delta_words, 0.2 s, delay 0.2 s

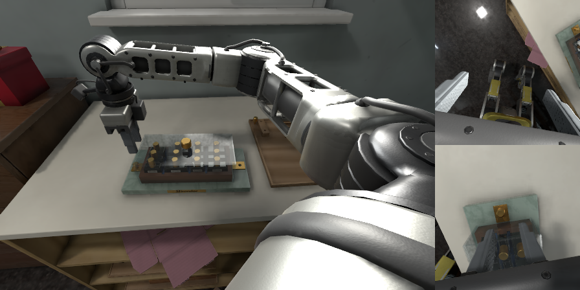R -210 320 363, -2 100 0, -10 0 100, 34. L -299 47 68, 0 100 0, 69 0 72, 110. Base. Head -46 42. Camera 425, 0 67 74, 100 0 0

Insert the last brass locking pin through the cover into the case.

R right 113 down 3 away 67 ccw 1 tipright 1 L right 3 up 1 tipaway 0 B500500499
